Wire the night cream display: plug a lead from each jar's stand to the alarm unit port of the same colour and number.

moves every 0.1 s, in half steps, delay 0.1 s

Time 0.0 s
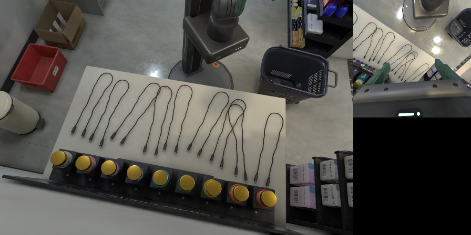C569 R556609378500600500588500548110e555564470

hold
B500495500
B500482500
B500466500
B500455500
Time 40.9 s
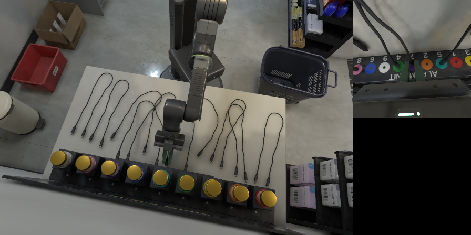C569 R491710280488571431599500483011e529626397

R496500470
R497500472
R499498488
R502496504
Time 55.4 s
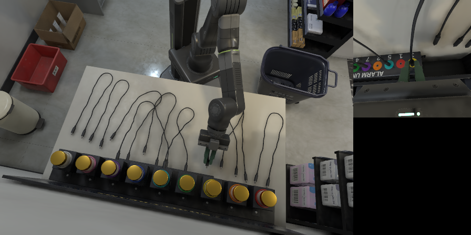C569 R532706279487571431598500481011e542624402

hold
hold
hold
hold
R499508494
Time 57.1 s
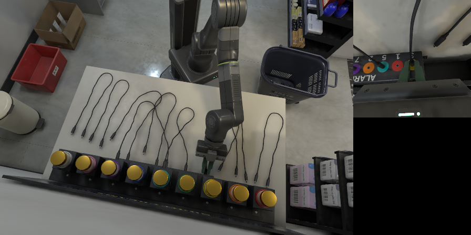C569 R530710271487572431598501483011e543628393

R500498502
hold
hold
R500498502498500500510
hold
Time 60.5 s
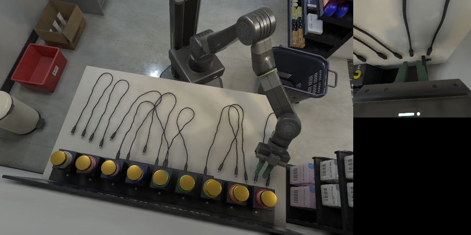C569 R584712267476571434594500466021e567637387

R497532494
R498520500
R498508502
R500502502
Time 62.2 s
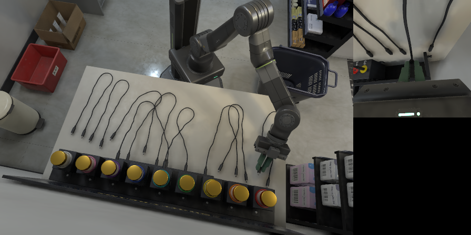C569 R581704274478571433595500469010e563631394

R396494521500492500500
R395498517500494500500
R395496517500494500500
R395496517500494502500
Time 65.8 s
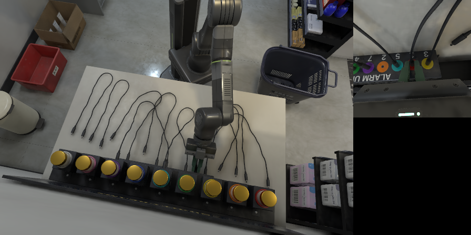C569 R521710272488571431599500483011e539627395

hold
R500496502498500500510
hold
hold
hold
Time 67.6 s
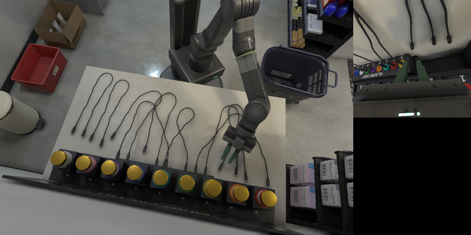C569 R550703282466570438587500451021e552626400

R500500502500500500500
hold
R498500500
R496508497
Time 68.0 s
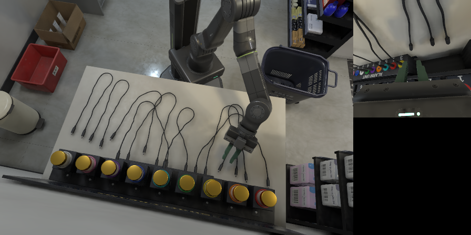C569 R551703282465570438587500451021e552626400

R493522491500502500500
R488538483
R483548478500502500500
R486550482502502500500
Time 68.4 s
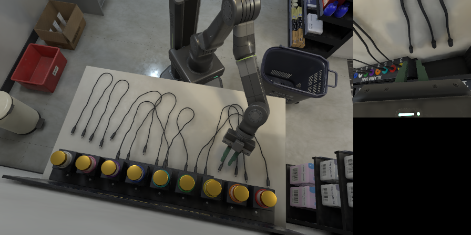C569 R550708280465570438587500450021e553628396

R493542489
R498530496
R498520500
R498510502
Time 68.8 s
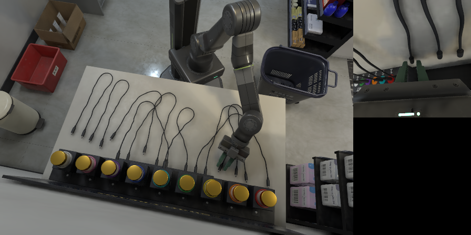C569 R548717276464571439586500449021e554631390

R500502502
hold
R500498502500500500479
R500498502
hold
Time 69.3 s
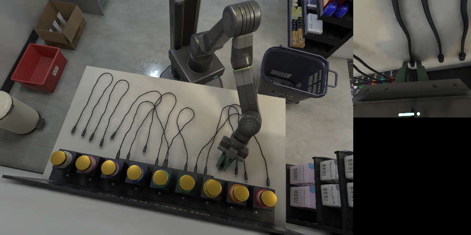C569 R548719276464571439586500449021e554632389

hold
hold
hold
R500494502
R501480506498498500500
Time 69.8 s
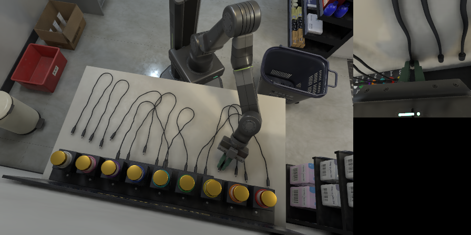C569 R548719276464571439586500449010e554632389

R501462512498494500500
R503440528500488500500
R503424542500482500500
R488414538500476500500
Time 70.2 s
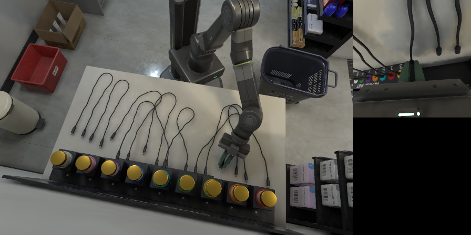C569 R548711279467571437589500454010e552628395

R470410520502474500500
R453414498502474500500
R448420484500476500500
R452438469498482500500
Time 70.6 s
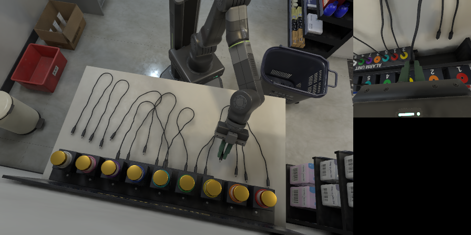C569 R542693283480571433596500471010e545622409

R463454460498486500500
R477476462500490502500
R489490473
R496498486
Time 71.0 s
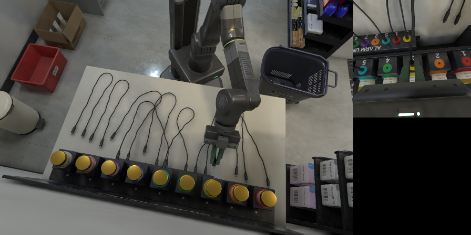C569 R534683276487571430598500482010e543623406

hold
hold
hold
R500508496500498500500
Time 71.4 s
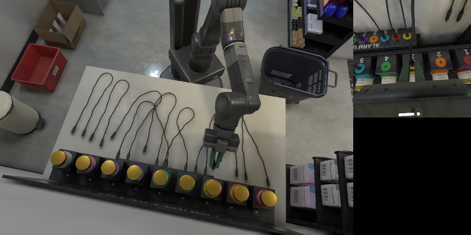C569 R534683273487571430598500482010e543623404

R499514488
R496512482
R496502484
R498498486
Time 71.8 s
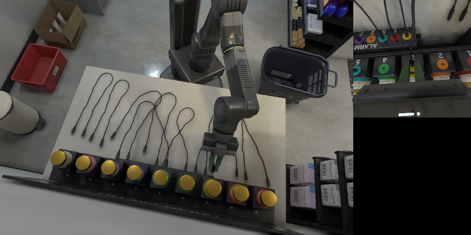C569 R533685270488571431599500483010e543624402

R498498484
R496500482
R494502481
R493502477
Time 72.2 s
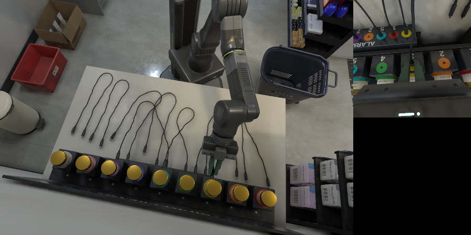C569 R533685268488571431599500483010e543626398

R493504477
R497500488
R500498504
R501496506
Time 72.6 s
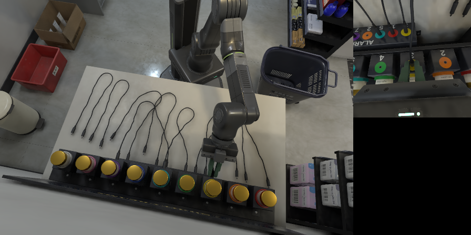C569 R533685266488571431599500483011e543627397

R501496506
hold
hold
R500496504498500500510
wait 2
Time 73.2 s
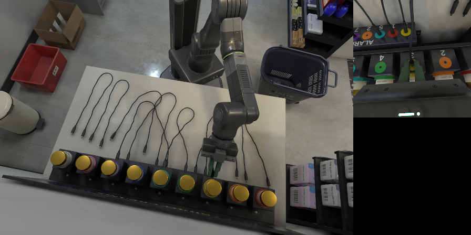C569 R533685266488571430599500483011e543626398

hold
R501492508
R502478518
R506460536500498498500
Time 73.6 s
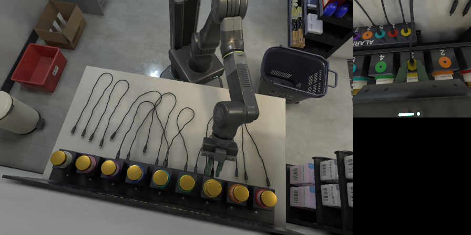C569 R533685267488570430599500483021e543626398

R512442551
R527448561500498500500
R547476569500496500500
R560510567500494500500
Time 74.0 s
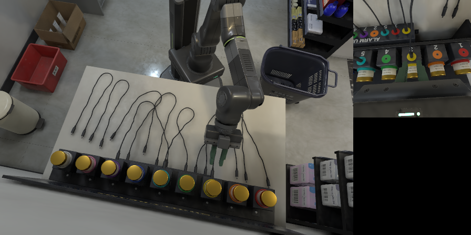C569 R536675276489570430599499484021e542622409

R568534562500492500500
R570552544500492500500
R567564522500494500500
R562568493500496500500
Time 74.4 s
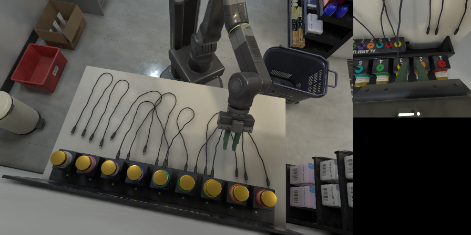C569 R549681289493570429599500489021e543619419

R552570466
R540566451500498500500
R533556454
R524540465500498498500
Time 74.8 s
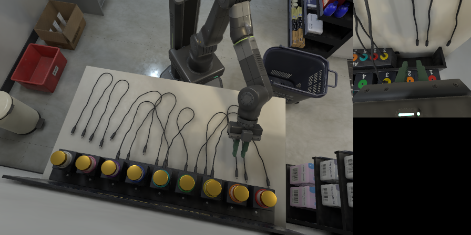C569 R561696283494570429600500491021e549622409

R515526478500498498500
R509512489
R504504498
hold
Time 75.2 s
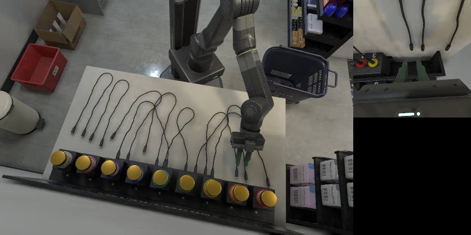C569 R565703278495570429600499492021e552625402

R498498502
hold
hold
hold
R498498502
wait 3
R497508494
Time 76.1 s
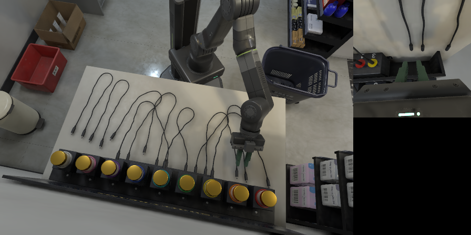C569 R565703277495570429600499492021e552625401

R496522486
R497538478500500502500
R499546474500502502500
R497548478
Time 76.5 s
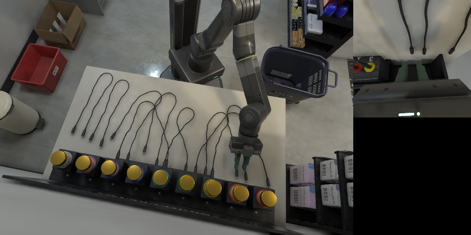C569 R564709274494571429600500492021e553627397

R498542486
R499532494
R500520498
R498510502
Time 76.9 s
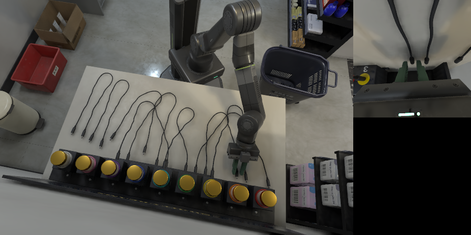C569 R564718270494571429600500492021e554631391

hold
R500498502
R500498502500500500479
hold
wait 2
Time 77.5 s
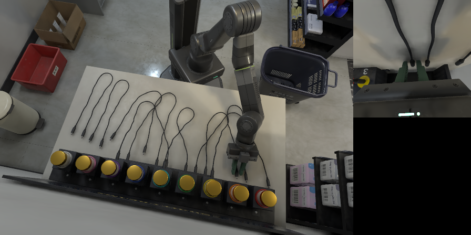C569 R564719271494571429600500491021e554632390

hold
hold
R500494502
R500480504
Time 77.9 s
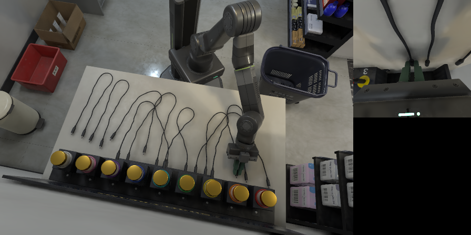C569 R564719271494571429600500491007e554632390

R501462512
R504442530
R504426548500502500500
R495420561
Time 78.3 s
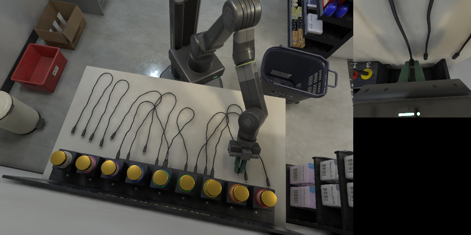C569 R564711273494571429600500491011e553629395

R480422565500502500500
R463426563500504500500
R453432560
R436442554502502500500
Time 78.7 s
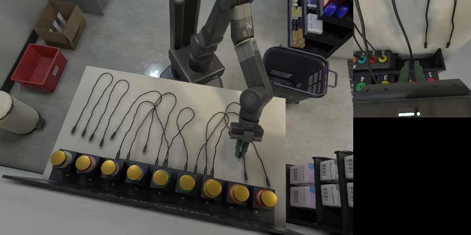C569 R560695286493570429599500490011e548621412

R421454546502502500500
R409472533500504500500
R402486522
R397494514
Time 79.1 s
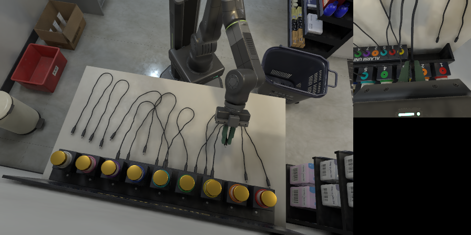C569 R544685296492571430599500488011e541618425

R397494514500502502500
R397496514500504502500
R398502510
R412522492500504500500
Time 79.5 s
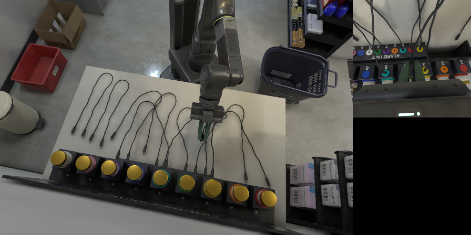C569 R522684299490571430599500487011e538617428

R430546472
R454568453500504500500
R473574447
R482568452500502502500
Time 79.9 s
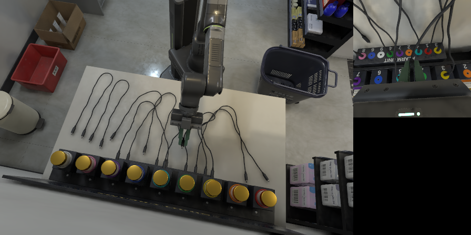C569 R506693293489571430599500484011e535619418

R479556462
R485540474
R492526483
hold
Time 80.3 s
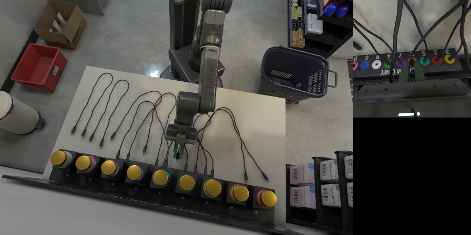C569 R502706284488571431599501483011e533623404

R500502500
hold
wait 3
R502496502
hold
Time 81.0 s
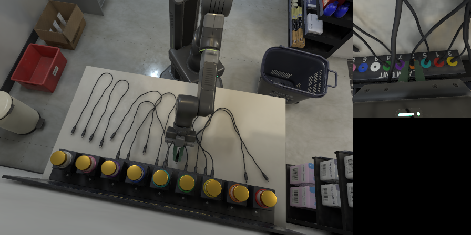C569 R502708283488571430599501483011e533624402

hold
hold
R502508496500502498500
R501516488
R498512482
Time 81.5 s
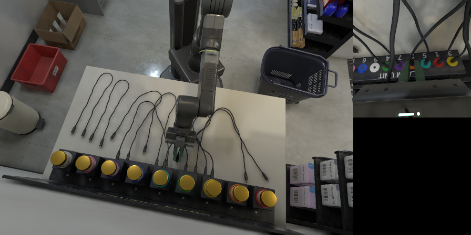C569 R502709282488571431598500483011e533624402

R496502484498500500500
R496498484
R498496484
R498498482
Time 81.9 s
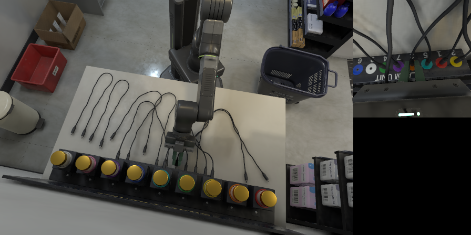C569 R501710278488571430598500483011e532626398

R498500482
R498502480
R498502482
R499500494
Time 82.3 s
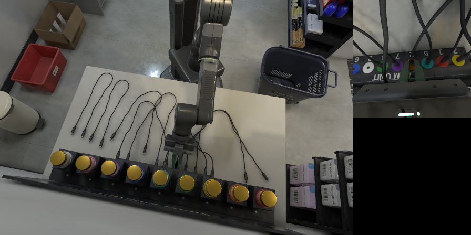C569 R501710275488571431598500482011e532627395

R503496506
R503496508
R503496508
hold
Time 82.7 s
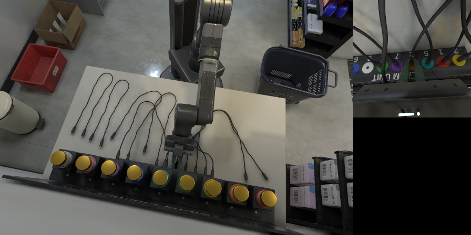C569 R501710275488570430598500482011e532627395

hold
R502498502
R500500496502498500500
R499500490
R499500488
R501500494
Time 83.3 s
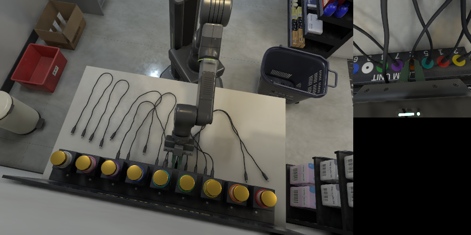C569 R501710275489572431599500483011e532628395

R502500498
R502498500
hold
hold
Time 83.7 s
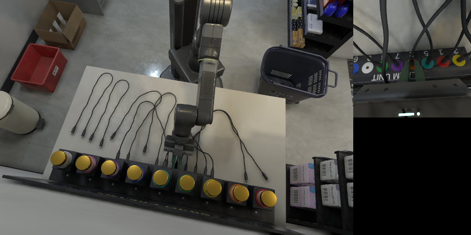C569 R501710275488571431599500483011e532627395

R502498500498500500510
hold
hold
hold
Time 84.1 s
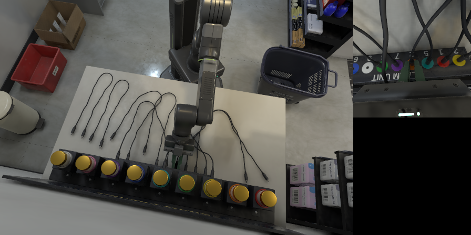C569 R501710275488571431599500483011e532627395

hold
hold
R503492506
R504478518
R506456534
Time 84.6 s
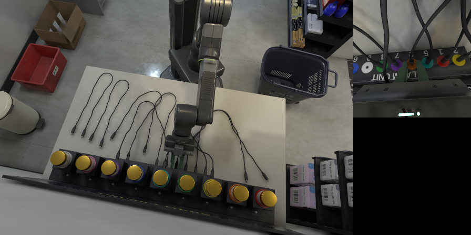C569 R501710275488571430599500483021e532627395

R510436547500502500500
R511424557
R512418563500502502500
R502422566
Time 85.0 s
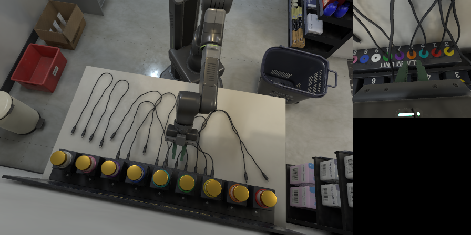C569 R503697284488571430598500482021e534622407

R488428568498502500500
R461452565
R434484558500502500500
R415508548502504500500
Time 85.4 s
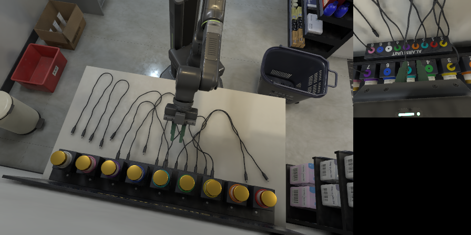C569 R499683298486570430598500481021e534618424

R409514545
R414516540500502500500
R426514535
R443512527
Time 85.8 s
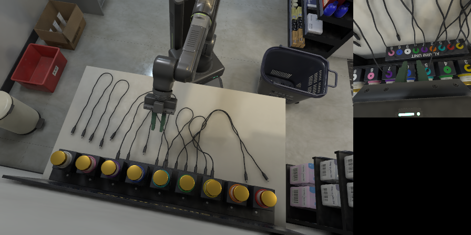C569 R480686308485570430598500479021e531618427

R462506521
R481502512500502502500
R495500505
hold
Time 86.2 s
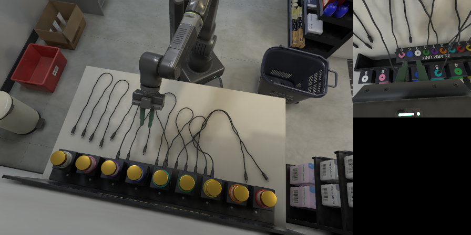C569 R471688312485570430598500479021e530618426

hold
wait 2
R502500500
hold
hold
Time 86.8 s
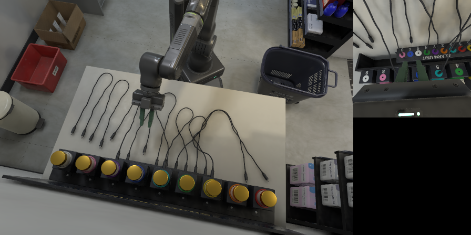C569 R471688312484570431598500478021e530618426

hold
R499516492
R495534478
R492554465
R491566457500500498500
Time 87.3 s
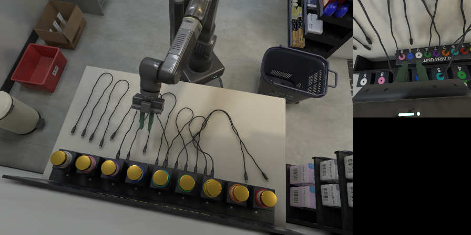C569 R470693308484570431598500478021e528618423

R490574453
R491574455
R491570461
R492562469500500500500
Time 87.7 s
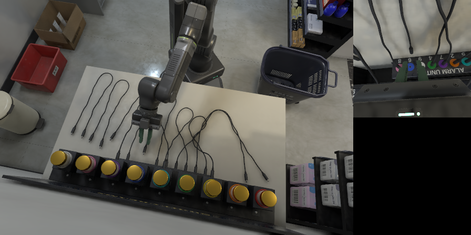C569 R468709298485570431598499478021e523622409

R498548482
R501532494
R502514500
R500504502
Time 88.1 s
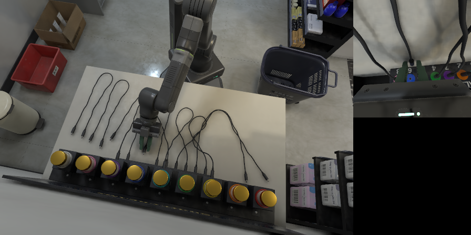C569 R467718295485571431598499478021e520626401

hold
R500498502500500500479
hold
hold
hold
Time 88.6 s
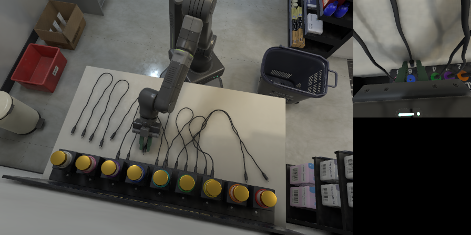C569 R467719295485571431598499478021e519626400

hold
hold
R502494502
R503480506
R503460512
